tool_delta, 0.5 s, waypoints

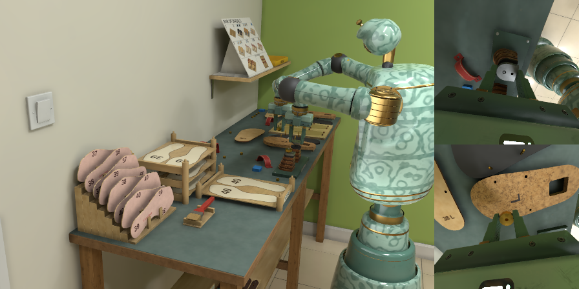R 310 552 2048, 0 100 0, 91 0 -42, 26. L 351 539 1810, -2 100 6, 92 4 -39, 39. Base. Camera 645, 1 30 95, 100 -2 0

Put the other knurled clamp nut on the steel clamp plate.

R500500500500500500475 L498502503500500500461 B500500500
